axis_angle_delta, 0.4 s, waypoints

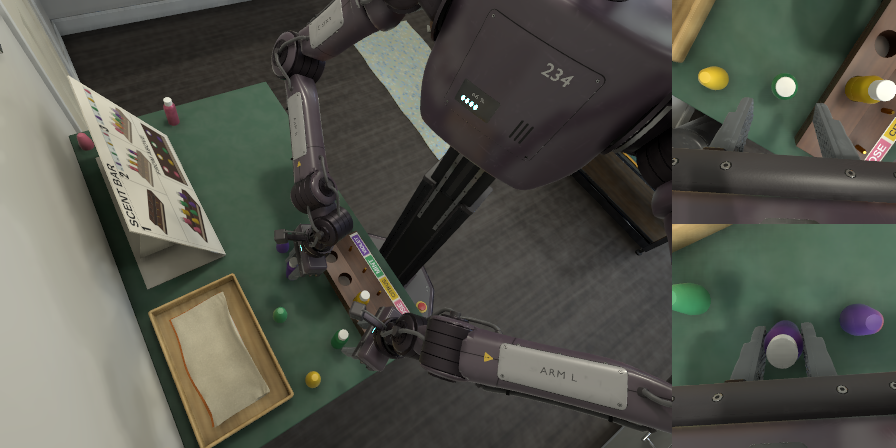R 362 -159 47, 28 -19 -94, -57 -82 0, 31. L 402 62 119, 6 -34 -94, -99 -17 0, 56. Base. Camera 639 52 909, -45 -22 -87, -66 74 15

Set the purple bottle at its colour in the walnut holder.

right position: -0.1 0.1 3.3; rotation: 0.66 0.75 0.09 0.1; gripper: 2.1
left position: 0.0 0.0 0.0; rotation: -0.97 -0.16 -0.18 0.1
base: 0.0 0.0 0.0
